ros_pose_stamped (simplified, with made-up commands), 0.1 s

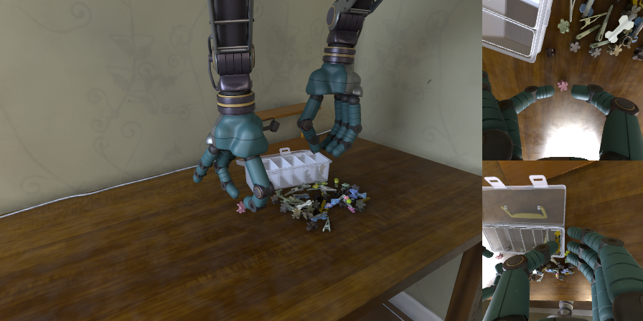R 885 -212 98, 2 13 -99, -22 -97 -13, 21, tips 0 -26 232, 37 23 235, 0 23 235, -37 23 235. L 835 100 28, 1 0 -100, -99 -12 -1, 35, tips 0 34 208, 37 -164 207, 0 -30 210, -37 -164 207. Camera 224 411 425, 82 -42 -38, -48 -88 -5
right_pose: {position: {x: 0.8852, y: -0.2121, z: 0.0978}, orientation: {x: -0.991, y: 0.113, z: 0.000, w: 0.067}}
right_gripper: {position: 0.0206}
right_thumb: {thumb_x: 0.0000, thumb_y: -0.0259, thumb_z: 0.2316}
right_index: {index_x: 0.0368, index_y: 0.0233, index_z: 0.2347}
right_middle: {middle_x: 0.0000, middle_y: 0.0231, middle_z: 0.2347}
right_ring: {ring_x: -0.0368, ring_y: 0.0231, ring_z: 0.2347}
left_pose: {position: {x: 0.8348, y: 0.0995, z: 0.0280}, orientation: {x: -0.748, y: 0.664, z: -0.004, w: 0.002}}
left_gripper: {position: 0.0354}
left_thumb: {thumb_x: 0.0000, thumb_y: 0.0335, thumb_z: 0.2080}
left_index: {index_x: 0.0368, index_y: -0.1640, index_z: 0.2068}
left_middle: {middle_x: 0.0000, middle_y: -0.0302, middle_z: 0.2104}
left_ring: {ring_x: -0.0368, ring_y: -0.1640, ring_z: 0.2068}

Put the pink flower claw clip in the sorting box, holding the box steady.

right_pose: {position: {x: 0.8857, y: -0.2119, z: 0.0928}, orientation: {x: -0.991, y: 0.113, z: -0.001, w: 0.068}}
right_gripper: {position: 0.0212}
right_thumb: {thumb_x: 0.0000, thumb_y: -0.0265, thumb_z: 0.2321}
right_index: {index_x: 0.0369, index_y: 0.0237, index_z: 0.2349}
right_middle: {middle_x: 0.0000, middle_y: 0.0232, middle_z: 0.2343}
right_ring: {ring_x: -0.0369, ring_y: 0.0232, ring_z: 0.2343}
left_pose: {position: {x: 0.8346, y: 0.0988, z: 0.0221}, orientation: {x: -0.748, y: 0.664, z: -0.004, w: 0.002}}
left_gripper: {position: 0.0351}
left_thumb: {thumb_x: 0.0000, thumb_y: 0.0327, thumb_z: 0.2078}
left_index: {index_x: 0.0369, index_y: -0.1635, index_z: 0.2064}
left_middle: {middle_x: 0.0000, middle_y: -0.0297, middle_z: 0.2103}
left_ring: {ring_x: -0.0369, ring_y: -0.1635, ring_z: 0.2064}
